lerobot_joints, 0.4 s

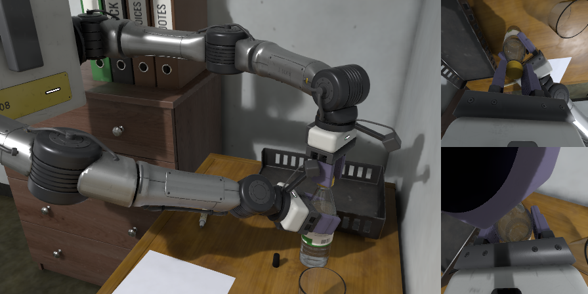R joints 74 -11 -105 38 -136 6 -132, 713 201 122, 63 66 -40, 72 -69 0, 57. L joints 89 18 -89 44 -91 89 -162, 711 198 220, 0 -1 -100, -15 -99 1, 30. Torso joints 286. Base. Camera 887 -439 602, -49 74 -46, 84 55 -1
{"right_j1.pos": 74.4, "right_j2.pos": -10.9, "right_j3.pos": -105.0, "right_j4.pos": 38.3, "right_j5.pos": -136.0, "right_j6.pos": 6.5, "right_j7.pos": -132.4, "right_grip.pos": 60, "left_j1.pos": 88.7, "left_j2.pos": 17.6, "left_j3.pos": -89.1, "left_j4.pos": 44.4, "left_j5.pos": -90.6, "left_j6.pos": 89.3, "left_j7.pos": -161.7, "left_grip.pos": 32, "t1.pos": 286.0, "forward.pos": 0.0, "left.pos": 0.0, "turn_left.pos": 0.0}

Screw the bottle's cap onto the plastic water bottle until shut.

{"right_j1.pos": 75.4, "right_j2.pos": -10.2, "right_j3.pos": -107.3, "right_j4.pos": 39.6, "right_j5.pos": -134.5, "right_j6.pos": 4.9, "right_j7.pos": -132.4, "right_grip.pos": 55, "left_j1.pos": 88.7, "left_j2.pos": 17.7, "left_j3.pos": -89.1, "left_j4.pos": 44.5, "left_j5.pos": -90.6, "left_j6.pos": 89.3, "left_j7.pos": -161.6, "left_grip.pos": 22, "t1.pos": 285.9, "forward.pos": 0.0, "left.pos": -0.1, "turn_left.pos": 0.0}
